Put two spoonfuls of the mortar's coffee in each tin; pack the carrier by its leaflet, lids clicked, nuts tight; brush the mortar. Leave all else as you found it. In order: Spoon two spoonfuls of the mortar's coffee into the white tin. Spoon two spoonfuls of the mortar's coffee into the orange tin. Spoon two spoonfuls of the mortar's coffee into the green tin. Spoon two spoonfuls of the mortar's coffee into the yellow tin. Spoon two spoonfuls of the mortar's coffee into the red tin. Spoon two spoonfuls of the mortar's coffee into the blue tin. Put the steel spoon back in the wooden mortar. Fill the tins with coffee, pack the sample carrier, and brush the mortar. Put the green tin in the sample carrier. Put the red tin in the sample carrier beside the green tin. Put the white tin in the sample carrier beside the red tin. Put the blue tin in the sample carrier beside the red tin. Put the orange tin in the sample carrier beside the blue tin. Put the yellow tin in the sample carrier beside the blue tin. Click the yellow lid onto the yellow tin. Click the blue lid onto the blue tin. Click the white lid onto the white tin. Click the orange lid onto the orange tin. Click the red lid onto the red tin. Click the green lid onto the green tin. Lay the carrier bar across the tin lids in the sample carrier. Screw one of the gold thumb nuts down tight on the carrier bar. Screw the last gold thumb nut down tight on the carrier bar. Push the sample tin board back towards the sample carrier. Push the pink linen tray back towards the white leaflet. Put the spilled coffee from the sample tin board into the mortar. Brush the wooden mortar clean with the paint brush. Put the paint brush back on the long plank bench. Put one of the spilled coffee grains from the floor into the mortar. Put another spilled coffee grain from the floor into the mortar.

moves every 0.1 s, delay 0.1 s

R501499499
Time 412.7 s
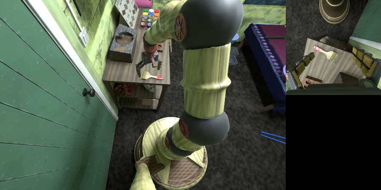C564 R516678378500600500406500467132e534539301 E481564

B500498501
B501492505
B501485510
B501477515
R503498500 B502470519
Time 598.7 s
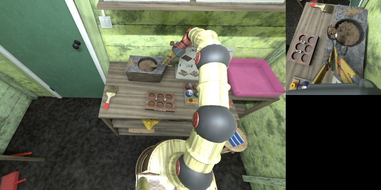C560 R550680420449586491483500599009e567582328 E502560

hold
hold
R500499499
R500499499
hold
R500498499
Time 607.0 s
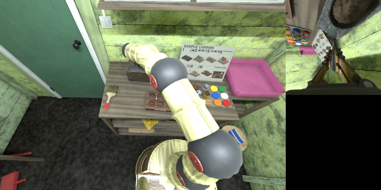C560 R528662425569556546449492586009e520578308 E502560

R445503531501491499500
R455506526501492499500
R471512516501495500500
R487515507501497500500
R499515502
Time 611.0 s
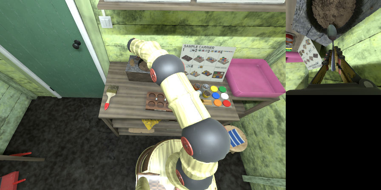C560 R531672440557564551441489580009e524582314 E502560

R492508495
R492507496
R496505497499500504500
R501507498496499510500
R509509501493499518500
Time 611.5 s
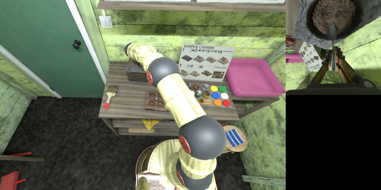C560 R528676439557564551441488580009e523584315 E502560

R514512503491500525500
R515514504490500528500
R511513504491500526500
R503508501494500518500
R497504498497499512500
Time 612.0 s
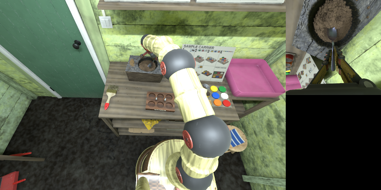C560 R532684440525589539448478583009e535578319 E502560

R497505497496499512500
R502505499494500517500
R508504501492500521500
R510499503492500522500
R507496502496500514500
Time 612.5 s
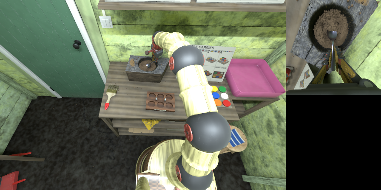C560 R533688440494596528456472585009e547580325 E502560

R502497500499500505500
R499498497
hold
hold
hold
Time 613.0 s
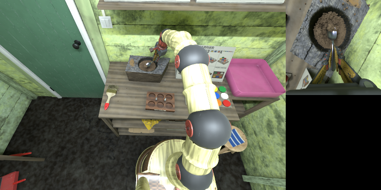C560 R534687441487596526459471586009e548580325 E502560

R503498499
R504498499
R504498499
hold
hold
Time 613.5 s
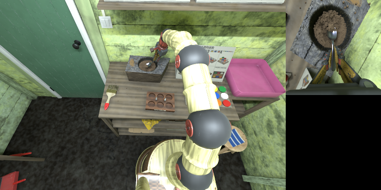C560 R535688441486596526459471586009e548580325 E502560

R501498498500500502500
R506497498496502512500
R511496498493505522500
R512494497492507528500
R508492492492507529500
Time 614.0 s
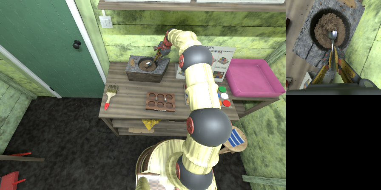C560 R537687441468592521469469590009e557584329 E502560

R503488489493507529500
R501486487494506528500
R502487484496504524500
R503490481497503517500
R505492476499502505500
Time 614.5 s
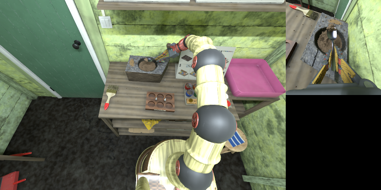C560 R538682434430570517494470595009e568587328 E502560

R506494473500501495500
R505495474501500492500
R504497479501499493500
R503498489500499496500
hold
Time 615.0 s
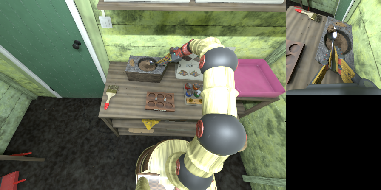C560 R541681423435574519494470595009e567577319 E502560

hold
hold
hold
hold
R500498498
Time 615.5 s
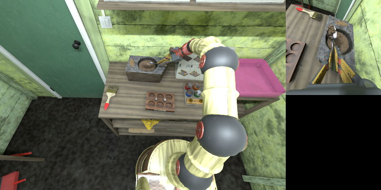C560 R541681422436574519493470595009e567577319 E502560

R499497498
R499497498
hold
Re500498507
hold
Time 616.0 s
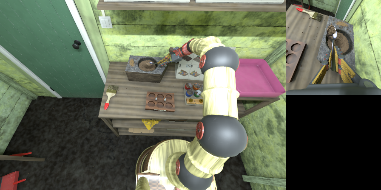C560 R540680422436574519493470595009e567576319 E502560

hold
R505498497500500499500
R510497495500500498500
R517497492501500496500
R521497491501500495500
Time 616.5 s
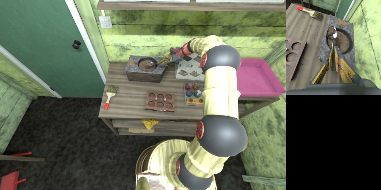C560 R543680421437576519493470595009e568574317 E502560

R519496493501500495500
R513497495500500496500
R506499497
hold
R500498499
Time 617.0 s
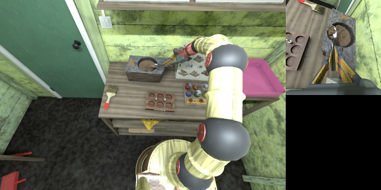C560 R550680418442579519491470595009e569572316 E502560

hold
R501498498
R507500498
R515502498
R529505497501500499500
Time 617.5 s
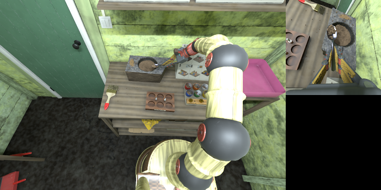C560 R552680418443579519491470595009e571573316 E502560

R543509495501500498500
R554511493500500497500
R561513493500500497500
R563514493501500497500
R562515493501500497500
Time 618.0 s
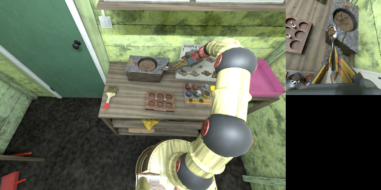C560 R579687416446581520489470595009e584578317 E502560

R562514494501500496500
R562514493501500496500
R562514493500501496500
R562514494501501496500
R561514493501500496500
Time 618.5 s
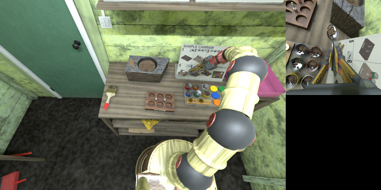C560 R610695412450584521488469594009e596586318 E502560

R561514493501500496500
R561514493501500496500
R560514494501500496500
R554512494
R546510495500501497500
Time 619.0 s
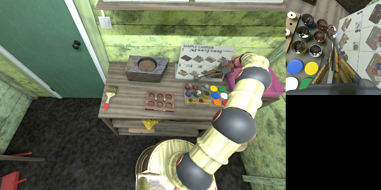C560 R647704409455586522486469594009e616605319 E502560

R532506496
R518502498501500498500
R506500499
hold
hold
